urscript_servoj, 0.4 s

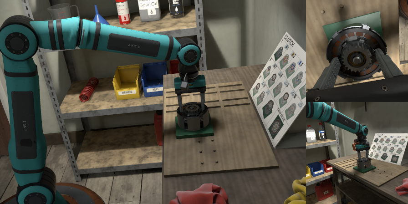R joints 0 6 105 0 69 -76, 700 0 103, 0 0 -100, -97 24 0, 70. Camera 402 -1146 793, 12 87 -48, 97 -20 -13
servoj([-0.0012, 0.1084, 1.8338, -0.0045, 1.1962, -1.3232])
rq_move(93)

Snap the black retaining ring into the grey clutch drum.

servoj([-0.0008, 0.1165, 1.8429, -0.0020, 1.1815, -1.3247])
rq_move(76)
